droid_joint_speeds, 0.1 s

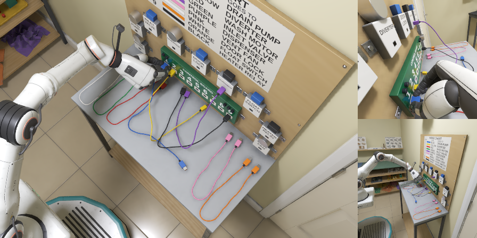R joints -23 46 77 134 -69 15, 845 110 122, 75 -3 -66, -12 -99 -9, 1, tips 18 52 175, 22 85 178, 9 64 89, -14 61 79, -31 60 72. Torso joints 493. Base. Camera 362 -459 1368, 27 27 -92, 69 -72 -1

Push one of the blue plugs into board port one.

[-0.01, -0.17, 0.25, -0.06, 0.04, 0.08, 1.00, -0.031, -0.094, 0.036, -0.022, 0.110, 0.051, 0.000, 0.000, 0.000, 0.000, 0.000, 0.000, 0.000, 0.000, 0.000, 0.000, 0.000, 0.000, 0.00]
